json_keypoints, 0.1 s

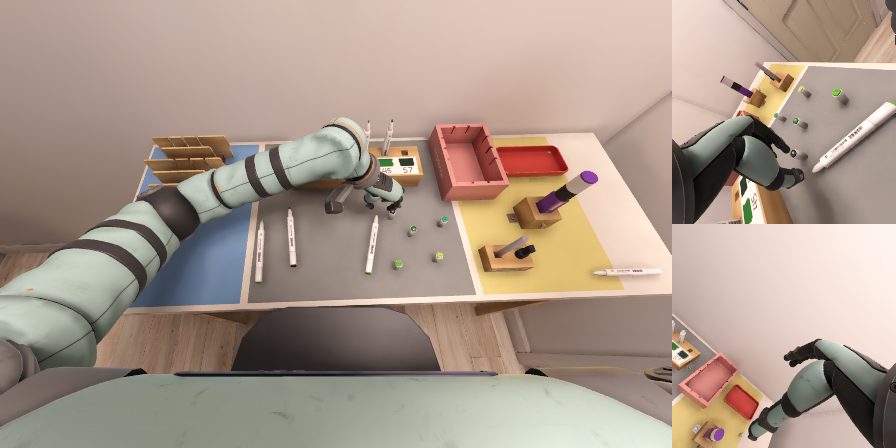R 421 -398 519, 0 0 -100, 100 0 0, 81, tips 13 -10 103, 18 89 104, 3 90 105. L 394 -98 75, 13 1 -99, 9 100 2, 15, tips 13 -20 105, 13 -59 106, 6 -36 62. Base. Head 0 57. Camera 122 -2 552, 43 0 -90, 0 -100 0
{"right": {"points": [420.7, -398.2, 639.0, 370.3, -398.2, 519.0, 470.9, -398.3, 519.0], "thumb": [12.6, -10.3, 103.3], "index": [17.8, 89.0, 104.3], "middle": [3.4, 89.6, 105.3]}, "left": {"points": [379.0, -98.7, 194.0, 395.7, -80.3, 75.3, 392.6, -115.3, 74.7], "thumb": [12.6, -19.8, 104.8], "index": [13.1, -59.0, 105.6], "middle": [5.7, -36.0, 62.3]}, "base": [0.0, 0.0, 0.000], "head": [0.000, 0.999]}

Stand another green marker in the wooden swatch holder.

{"right": {"points": [420.5, -398.5, 638.9, 370.1, -398.6, 519.0, 470.7, -398.7, 518.9]}, "left": {"points": [387.7, -99.4, 189.2, 385.1, -79.1, 69.7, 380.7, -113.9, 69.0], "thumb": [12.4, -19.9, 104.8], "middle": [5.7, -36.1, 62.4]}}
